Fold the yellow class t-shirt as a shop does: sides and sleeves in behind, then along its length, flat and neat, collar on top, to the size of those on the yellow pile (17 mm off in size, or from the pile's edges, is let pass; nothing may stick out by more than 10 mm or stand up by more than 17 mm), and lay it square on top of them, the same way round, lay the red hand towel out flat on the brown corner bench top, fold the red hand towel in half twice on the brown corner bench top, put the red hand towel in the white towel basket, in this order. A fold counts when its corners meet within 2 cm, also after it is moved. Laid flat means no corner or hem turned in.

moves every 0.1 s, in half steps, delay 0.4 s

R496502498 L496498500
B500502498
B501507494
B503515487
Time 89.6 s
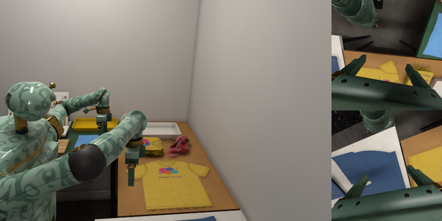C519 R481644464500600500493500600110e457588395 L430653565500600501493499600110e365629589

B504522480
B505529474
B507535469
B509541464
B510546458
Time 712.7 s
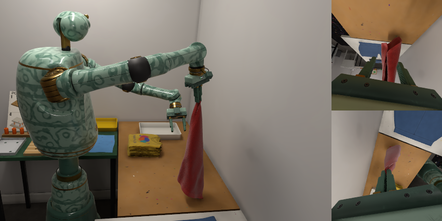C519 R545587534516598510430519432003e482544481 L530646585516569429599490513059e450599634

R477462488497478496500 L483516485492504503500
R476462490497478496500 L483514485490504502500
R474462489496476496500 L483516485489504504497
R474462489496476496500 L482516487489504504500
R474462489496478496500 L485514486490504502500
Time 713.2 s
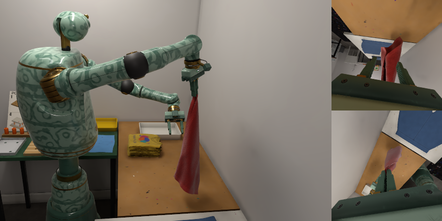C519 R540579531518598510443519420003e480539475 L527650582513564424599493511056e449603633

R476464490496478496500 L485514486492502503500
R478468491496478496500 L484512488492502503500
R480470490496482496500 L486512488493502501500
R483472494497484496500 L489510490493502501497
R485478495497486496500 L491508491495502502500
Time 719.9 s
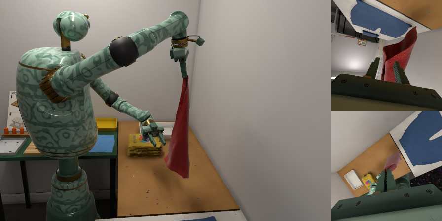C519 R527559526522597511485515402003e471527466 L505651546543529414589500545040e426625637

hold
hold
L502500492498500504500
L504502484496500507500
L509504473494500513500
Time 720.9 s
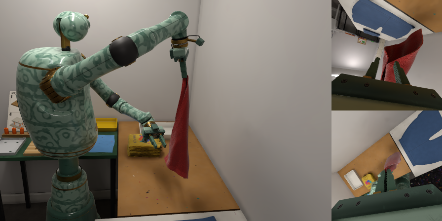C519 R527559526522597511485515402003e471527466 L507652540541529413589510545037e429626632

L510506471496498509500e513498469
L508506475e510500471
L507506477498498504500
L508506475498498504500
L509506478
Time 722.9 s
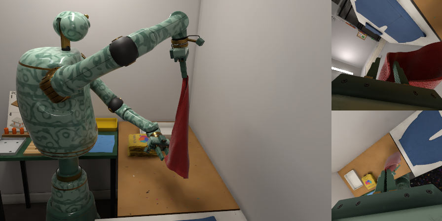C519 R527559526522597511485515402003e471527465 L515657522538529412584529546037e437625611

L497498501501500498487
hold
hold
L498500499500500500490
hold
L500500500500500500495
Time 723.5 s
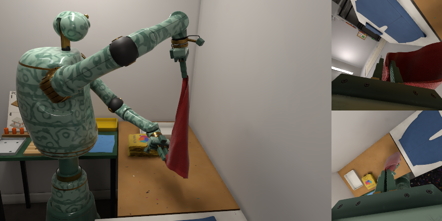C519 R527559526522597511485515402003e471527465 L515657522538529412584529546018e437625611

hold
hold
hold
hold
hold
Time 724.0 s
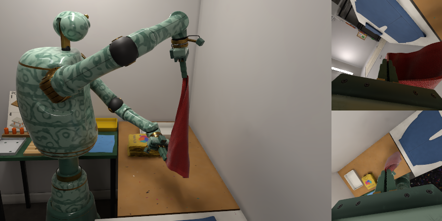C519 R527559526522597511485515402003e471527465 L515657522538529412584529546003e437625611

hold
hold
hold
hold
hold
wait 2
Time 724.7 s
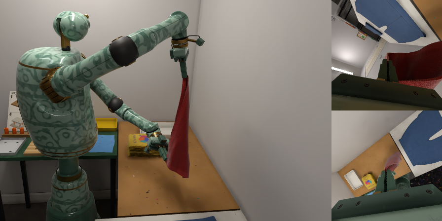C519 R527559526522597511485515402003e471527465 L515657522538529412584529546003e437625611

hold
L499498502
R498498499501502498500 L498496504
R501496498503504499500 L498496508503500499500
R502496496502506501500 L498496513504500500500
R502496496504508502500 L499494520504500500500
R504494497504512500500 L499492524505500498500
R505494494506514501500 L500492527508500497500
R504492493505514503500 L501490530508500497500
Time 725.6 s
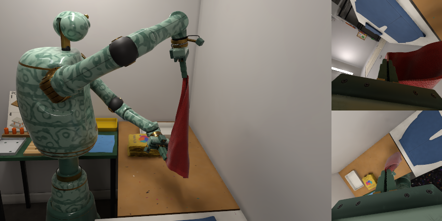C519 R527559525523597512483516403003e471527465 L515656523538530413584529546003e437625612

R504494491505516503500 L499488533510500498500
R506494492508520502500 L500486536512500499500e514472545
R506494492508522502500 L501484538512502499500e515468546
R507494490507522504500 L499484542513502497500e511468546
R508494488509524504500 L500482545513500497500
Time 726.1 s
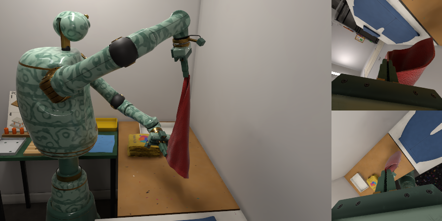C519 R528558524522597513473519406003e471528464 L515655529539535415584525548003e438622620

R508494488510526503500 L501478547513500497500
R508496488512526504500 L500478549514502498500
R509498491511526505500 L501476552517502497500
R509500491511528505500 L503474553517502497500
R509500491511530505500 L503472553515502496500
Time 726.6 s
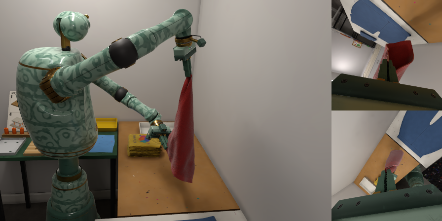C519 R531556521522596516451525416003e471529463 L515650542540544420584518551003e441612635

R510500489511530505500 L502470555517502497500
R508502488513530506500 L502468555517502497500
R507504490513532506500 L503466557519502498500
R509504491513532506500 L503464557519502498500
R508506493512532508500 L504462555517502497500
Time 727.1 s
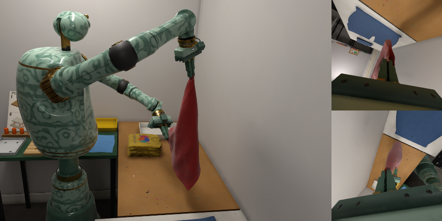C519 R533556519522595520432530433003e472530462 L516644555540554426585510552003e442605644

R508508493513532509500 L506462556517502497500
R508508493513534509500 L506460556519502498500
R507510495513534509500 L505458554519504498500
R506510496513532509500 L505456554520504496500e498450521
R508512497513532509500 L505454554519502498500
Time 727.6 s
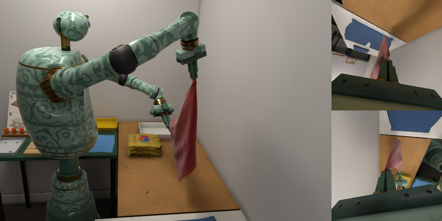C519 R536557516523594524414531460003e473533460 L516635571540564435585500552003e441594653

R507514499513532509500 L507454553521502499500
R505514498513532511500 L507454548519504498500
R504516500513532511500 L507454548519504498500
R505516503513532511500 L506454546519502498500
R504516504513530511500 L507452544518502500500
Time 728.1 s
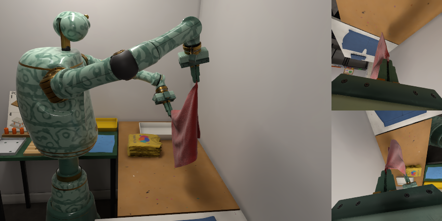C519 R539561515523593529403525495003e474538457 L518622587540575447586489549003e440579660

R504514504513530511500 L507452544518504500500
R504518504511528510500 L508454542518504500500
R504518506511528510500 L508456538516502499500
R504518506513528511500 L507454535516502499500
R501516507511526510500 L508456533516504499500
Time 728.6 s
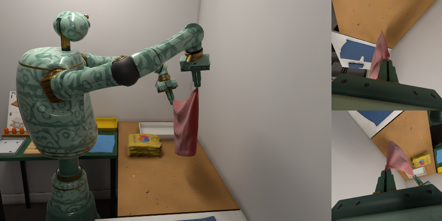C519 R540565515523592533404515524003e475542456 L520611599539582459587481545003e439571662

R501516507511524510500 L507458530516504499500
R502516510511524510500 L506460528514502498500
R502516510509522509500 L507460526513502500500
R501514512509522509500 L508462524513504500500
R500514509509520509500 L507466521513502500500
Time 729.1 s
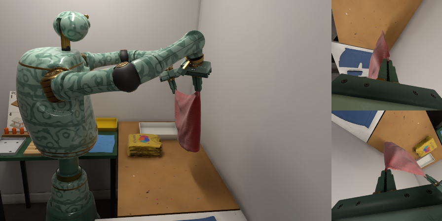C519 R542571517523590536414501551003e476547455 L522597610538588471589474538003e441561661

R500514509508518506500 L506468519512502499500
R500512509508516506500 L505470516510502498500
R500510509505514507500 L504472515509502500500
R500508509505512507500 L503476513509502500500
R498508508504512504500 L504480511507502499500
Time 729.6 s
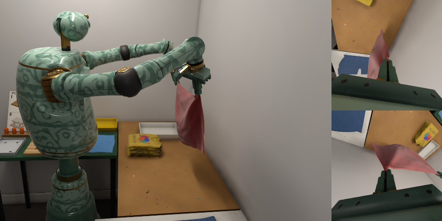C519 R542575520522589539426490566003e477550455 L524588616537591481589470534003e442555658

R499508506504510504500 L503482508504500500500
R498506504503508504500 L502484505504500500500
R499502502502504501500 L501490503
R499500502502502501500 L499494502503502499500
L499496502
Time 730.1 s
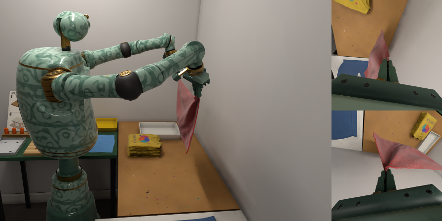C519 R543578522523588541436482574003e478553456 L525581620537592488590468530003e443551656

hold
hold
hold
hold
hold
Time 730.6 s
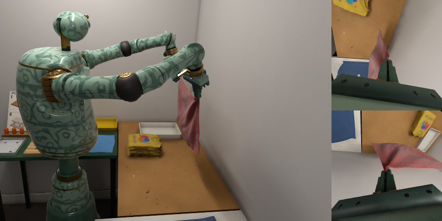C519 R543579523523588542439479577003e478554456 L526579621537592490590467529003e443550655

hold
hold
hold
hold
hold
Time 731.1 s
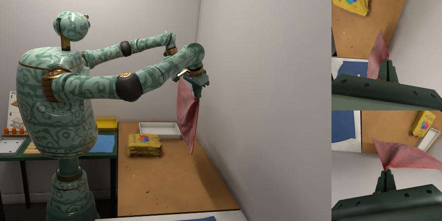C519 R543579523523588542439479577003e478554456 L526579621537592490590467529003e443550655

hold
hold
hold
hold
hold
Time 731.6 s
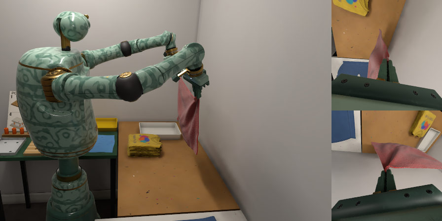C519 R543579523523588542439479577003e478554456 L526579621537592490590467529003e443550655

hold
hold
hold
hold
hold
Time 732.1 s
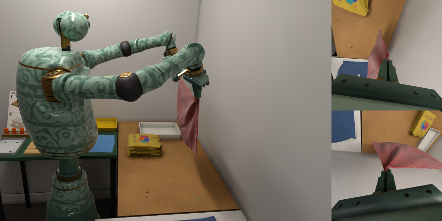C519 R543579523523588542439479577003e478554456 L526579621537592490590467529003e443550655

hold
hold
hold
hold
hold
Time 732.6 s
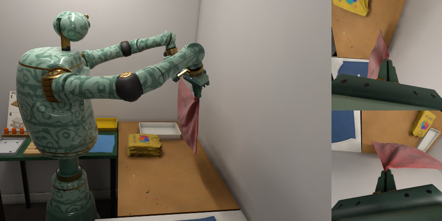C519 R543579523523588542439479577003e478554456 L526579621537592490590467529003e443550655

hold
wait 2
R498504499 L498504499
R498514499e501516498 L500514500e502518501
R500524500e503530499 L499524502e504534502
R500534500e504540500 L499534502e505546503
